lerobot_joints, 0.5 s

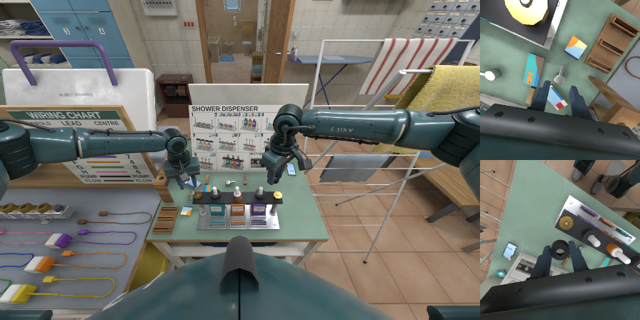R joints 92 33 -99 101 -90 82 26, 452 -115 162, 0 0 -100, -67 74 0, 33. L joints 89 37 -113 88 90 -67 -118, 493 197 69, -1 1 -100, -19 98 1, 37. Torso joints 452. Base. Head 0 44. Camera 112 0 564, 72 0 -69, 0 -100 0
{"right_j1.pos": 91.8, "right_j2.pos": 33.3, "right_j3.pos": -98.9, "right_j4.pos": 101.1, "right_j5.pos": -90.1, "right_j6.pos": 81.9, "right_j7.pos": 25.5, "right_grip.pos": 30, "left_j1.pos": 89.4, "left_j2.pos": 36.7, "left_j3.pos": -113.1, "left_j4.pos": 88.5, "left_j5.pos": 90.5, "left_j6.pos": -67.4, "left_j7.pos": -117.5, "left_grip.pos": 34, "t1.pos": 452.0, "forward.pos": 0.0, "left.pos": 0.0, "turn_left.pos": 0.0, "pan.pos": -0.1, "tilt.pos": 43.6}

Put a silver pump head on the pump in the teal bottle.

{"right_j1.pos": 94.7, "right_j2.pos": 24.9, "right_j3.pos": -95.2, "right_j4.pos": 102.6, "right_j5.pos": -86.6, "right_j6.pos": 85.6, "right_j7.pos": 15.0, "right_grip.pos": 22, "left_j1.pos": 89.5, "left_j2.pos": 36.8, "left_j3.pos": -113.1, "left_j4.pos": 88.7, "left_j5.pos": 90.4, "left_j6.pos": -67.4, "left_j7.pos": -117.4, "left_grip.pos": 34, "t1.pos": 452.0, "forward.pos": 0.1, "left.pos": -0.1, "turn_left.pos": 0.0, "pan.pos": -0.2, "tilt.pos": 43.6}
